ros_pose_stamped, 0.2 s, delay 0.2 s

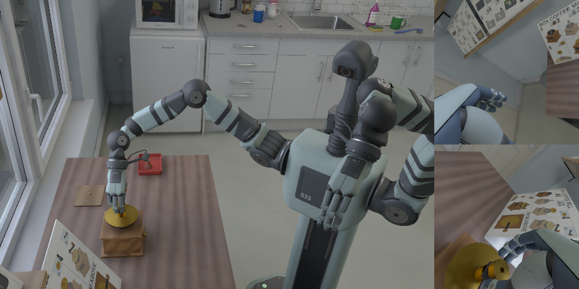R 452 -510 169, 0 0 -100, 81 59 0, 33, tips 13 17 105, 20 62 106, 5 63 105, -8 34 55. L 452 109 505, 0 0 -100, -100 0 0, 81, tips 13 10 103, 18 -89 104, 3 -89 105, -11 -90 102. Base. Camera 1088 230 1023, -71 -45 -54, -57 82 7
right_pose: {position: {x: 0.4519, y: -0.5104, z: 0.1687}, orientation: {x: -0.455, y: -0.891, z: -0.002, w: 0.001}}
right_gripper: {position: 0.0333}
right_thumb: {thumb_x: 0.0126, thumb_y: 0.0166, thumb_z: 0.1046}
right_index: {index_x: 0.0200, index_y: 0.0625, index_z: 0.1055}
right_middle: {middle_x: 0.0054, middle_y: 0.0625, middle_z: 0.1051}
right_ring: {ring_x: -0.0084, ring_y: 0.0342, ring_z: 0.0548}
left_pose: {position: {x: 0.4518, y: 0.1091, z: 0.5049}, orientation: {x: 0.707, y: -0.707, z: -0.001, w: 0.000}}
left_gripper: {position: 0.0806}
left_thumb: {thumb_x: 0.0126, thumb_y: 0.0103, thumb_z: 0.1033}
left_index: {index_x: 0.0177, index_y: -0.0890, index_z: 0.1043}
left_middle: {middle_x: 0.0034, middle_y: -0.0895, middle_z: 0.1053}
left_ring: {ring_x: -0.0106, ring_y: -0.0901, ring_z: 0.1021}
base: {forward: 0.0000, left: 0.0000, turn_left: 0.000}

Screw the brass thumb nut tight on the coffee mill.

right_pose: {position: {x: 0.4521, y: -0.5111, z: 0.1683}, orientation: {x: -0.084, y: -0.996, z: -0.003, w: 0.001}}
right_gripper: {position: 0.0335}
right_thumb: {thumb_x: 0.0125, thumb_y: 0.0168, thumb_z: 0.1046}
right_index: {index_x: 0.0198, index_y: 0.0626, index_z: 0.1053}
right_middle: {middle_x: 0.0053, middle_y: 0.0626, middle_z: 0.1053}
right_ring: {ring_x: -0.0084, ring_y: 0.0342, ring_z: 0.0541}
left_pose: {position: {x: 0.4519, y: 0.1089, z: 0.5049}, orientation: {x: 0.707, y: -0.707, z: -0.001, w: 0.001}}
base: {forward: -0.0001, left: 0.0000, turn_left: 0.000}
